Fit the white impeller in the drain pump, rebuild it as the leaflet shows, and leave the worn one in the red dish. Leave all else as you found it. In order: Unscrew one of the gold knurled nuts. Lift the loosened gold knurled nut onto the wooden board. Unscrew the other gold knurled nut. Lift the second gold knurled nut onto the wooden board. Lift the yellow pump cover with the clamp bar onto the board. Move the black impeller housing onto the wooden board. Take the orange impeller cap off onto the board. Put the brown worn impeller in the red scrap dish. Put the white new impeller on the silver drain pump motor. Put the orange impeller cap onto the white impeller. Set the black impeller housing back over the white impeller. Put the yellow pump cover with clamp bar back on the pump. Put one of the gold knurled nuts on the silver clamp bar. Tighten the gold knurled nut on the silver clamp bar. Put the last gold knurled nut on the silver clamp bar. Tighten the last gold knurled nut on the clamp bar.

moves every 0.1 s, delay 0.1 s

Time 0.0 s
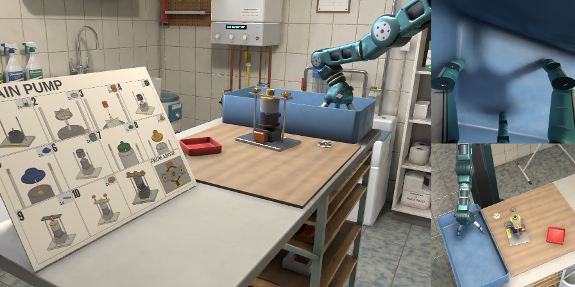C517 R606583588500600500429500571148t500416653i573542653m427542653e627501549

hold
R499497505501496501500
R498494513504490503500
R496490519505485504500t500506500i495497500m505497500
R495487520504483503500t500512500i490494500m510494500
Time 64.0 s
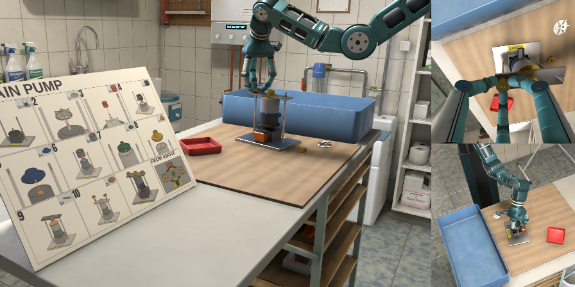C517 R534544563500600500528500404022t500480652i516510652m483510652e595507523

R501499500500448501500t500507497i491495495m510494495
R501499500500466501500t500502499i497498499m503498499
R501499500500488501500t500499500i501500500m499500500
R501500500499515500500t500499500i501501500m499501500
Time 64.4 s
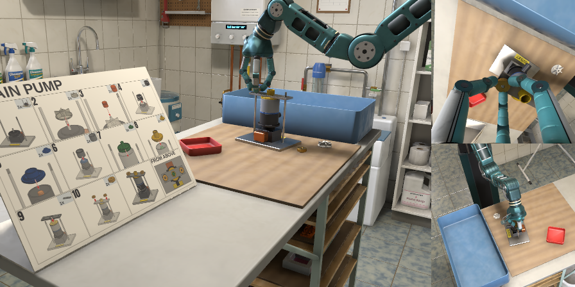C517 R534544563500600500578500438024t500479652i517510652m482510652e602513525

R500500500499537500500t500498500i501501500m499501500
R500500499500551500500t500498500i502501500m498501500
R500500499500557499500t500497500i502501500
R499500500500559499500t500498500i502501500
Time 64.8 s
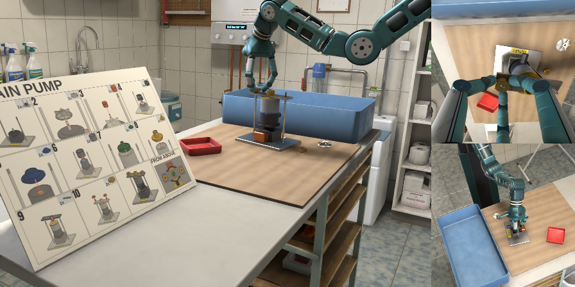C517 R534544563499600499534500406028t500477652i519511652m480511653e599511524

R499500501501559499500t500503500i498499500m503498500
R500500501501557499500t500505500i496498500m505497500
R500499500501551500500
R500499500501534500500t500505500i496498500m501500499
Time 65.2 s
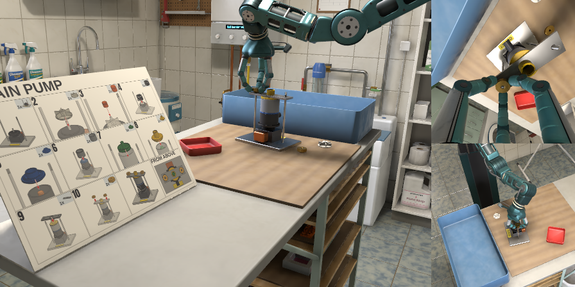C517 R534544563500600500454500411025t500479652i518510652m482511653e588498524

R500499501500512500500t500503498i497498498m505497497
R500499500499485500500t500507497i491495496m511494495
R500499500499462500500t500509495i488493493m514492493
R500500500500449500500t500507497i490494495m511494495
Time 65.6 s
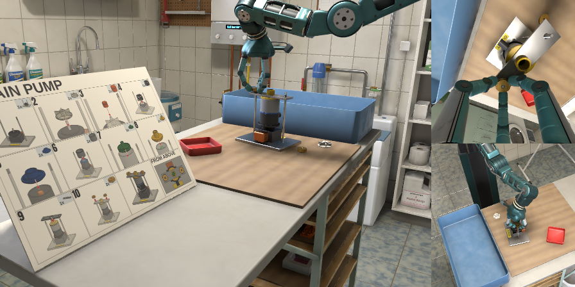C517 R534544563500600500450499413023t500480652i517510652m483510652e586493526

R501499500500444500500
R501499500500442501500t500508497i489493494m511494495
R501499500500441501500t500509496i487493493m513493493
R501499500501444501500t500510496m514492493
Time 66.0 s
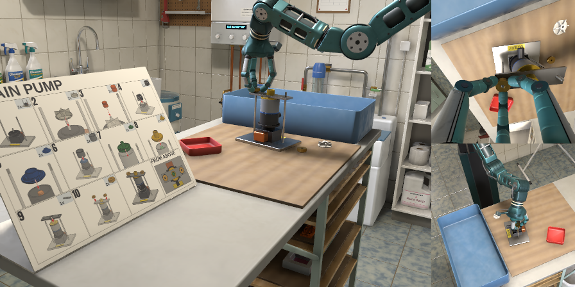C517 R534544563500600499529499404022t500480652i517510652m483510652e595507523

R501499500501448501500t500507497i490494495m510494495
R501499500500465501500t500502499i497498499m503498499
R500499500500487500500t500499500i501500500m499500500
R500499500499516500500t500499500i501501500m499501500
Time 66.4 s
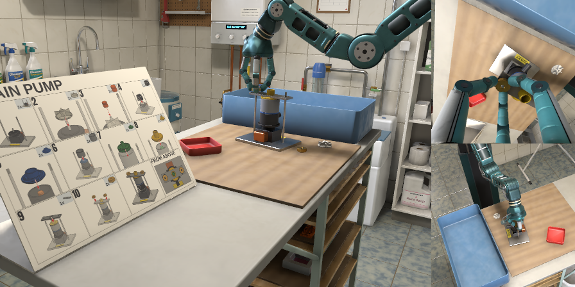C517 R534544563500600500578500438024t500479652i517510652m483510653e602513525

R501500500499538500500t500498500i502501500m499501500
R500500499500551500500t500498500i502501500m498501500
R500500499500556499500t500497500i502501500m498501500
R499500500500558499500t500498500i502501500
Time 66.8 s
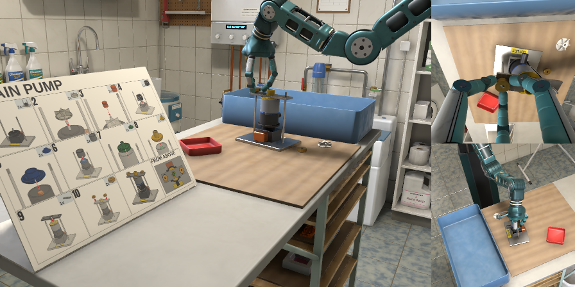C517 R534544563499600499535500406029t500477652i519511652m480511653e599511524

R499500501501559499500t500503500i497498500m504498499
R500500501501557499500t500505500i496498500m505497499
R500499500501552500500i496497500m505497500
R501499500501534500500t500501500i499500500m501500500
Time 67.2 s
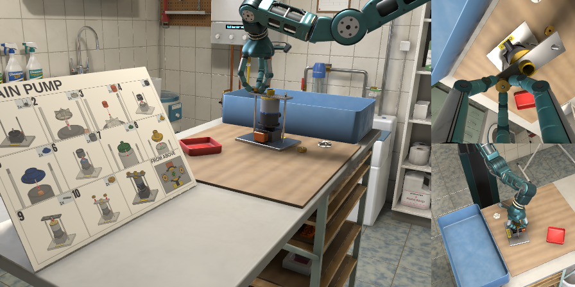C517 R534544563500600500454500411025t500479653i518510653m482511653e588498524

R501499500500512500500t500504498i494497497m506497497
R500500500499485500500t500507497i489494495m511494494
R500500500499463500500i490495495
R500499500500449500500
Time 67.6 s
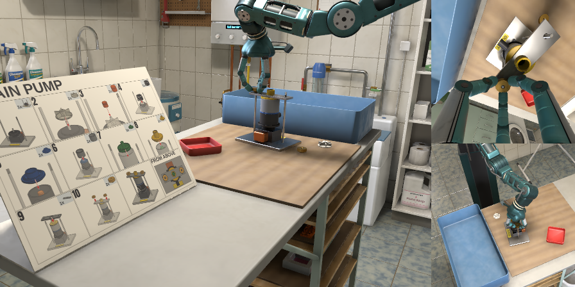C517 R534544563500600499450499413023t500480652i516510652m483510652e586493526

R500499500500443500500t500507497
R500499500500441501500t500508496i489494494m511493494
R501499500500442501500t500509496i488493494m513493493
R501499500501444501500i487493493m513492493
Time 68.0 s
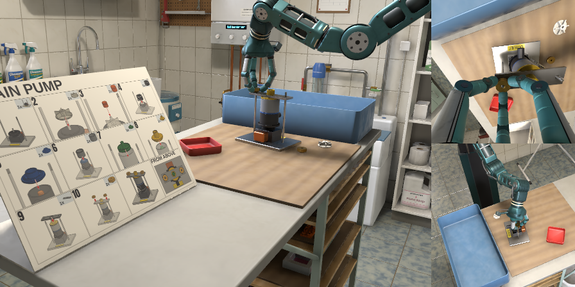C517 R534544563500600499529499404022t500480652i516509652m483510652e595507523

R500499500501449501500t500507497i490495495m510494495
R500499500500466501500t500502499i497498499m503498499
R500499500500484500500t500499500i501500500m499500500
R500499500500495500500t500499500i501501500m499501500
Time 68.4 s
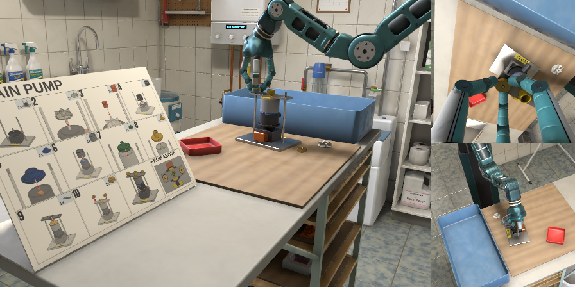C517 R534544563500600500578500438023t500480652i517510652m482510652e602513526

Rt500498500i501501500m499501500
Rt500497500i502501500m498501500
hold
Rt500499500
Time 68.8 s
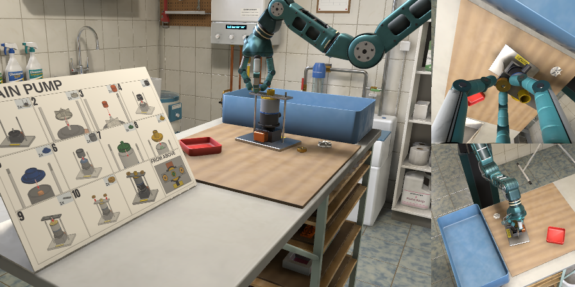C517 R534544563500600500580500440029t500477652i519511653m480511653e602513526

R501501500500503500500t500499500i502501500m498501500
R501501500500520500500
R500500499500539499500i502501500
R499499499500551500500
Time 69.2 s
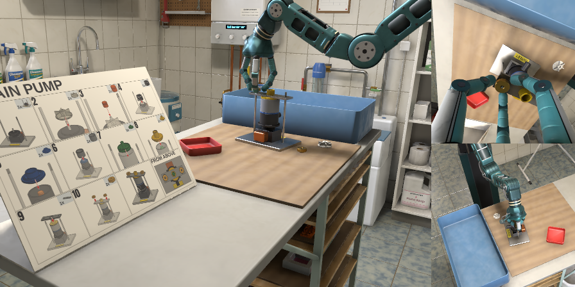C517 R534544563500600500567500425032t500475652i521512653m479512653e602513525

R499500499500556500500
R499500500500558500500
R499500501500558499500t500502501i497498500m503498500
R500499501500556499500t500504501i495497500m505497500
